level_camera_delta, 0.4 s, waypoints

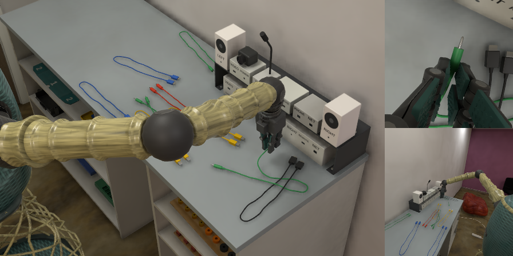R 194 1282 1282, 7 99 7, 70 0 -71, 10. Base. Camera 2202, -3 68 73, 100 4 0

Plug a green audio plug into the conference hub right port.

R519514512500514500490 B500500500
